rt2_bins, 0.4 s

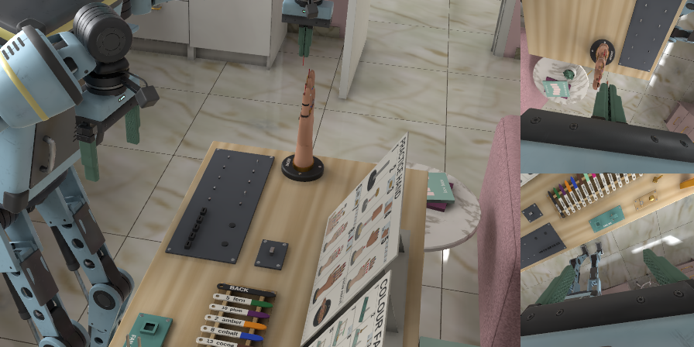R 401 -321 430, 0 0 -100, 0 -100 0, 110. L 466 394 325, -1 -1 -100, -98 -20 1, 1. Base. Camera 1004 -1190 1100, -31 77 -56, 92 39 3

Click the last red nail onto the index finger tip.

0 128 128 128 128 128 128 0 134 149 108 128 128 128 255 128 128 128
